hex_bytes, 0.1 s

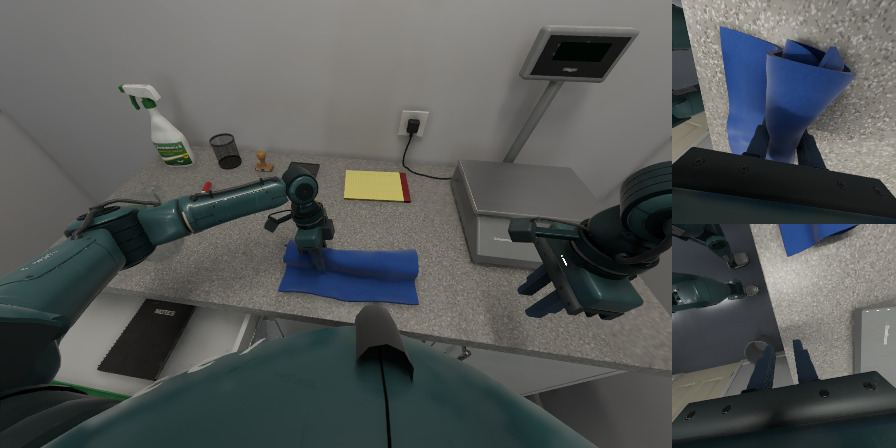R 307 359 164, 0 100 1, 16 -1 99, 26. L -33 500 330, 18 96 -20, 14 17 97, 32. Base. Head 8 48. Camera 670, 0 74 67, 100 0 0

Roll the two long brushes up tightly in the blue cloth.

800800800800800800C467D17DB7498007F1803BF0800800800800800
